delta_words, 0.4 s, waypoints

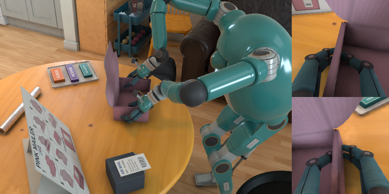R -61 934 1333, -71 70 -10, 1 15 99, 4, tips 0 -11 143, 12 10 144, -12 11 144. L -57 947 1106, -76 64 -7, -9 -1 100, 4, tips 0 7 142, 12 -13 144, -12 -14 146. Base. Camera 970, 2 60 80, 100 -4 0

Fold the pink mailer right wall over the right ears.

R left 2 down 18 near 1 tipaway 8 close 4t500513494i500491497m500489496 L down 21 near 3 tipaway 1 tipleft 1 close 4t500490495i500506499m500515495 B500500500
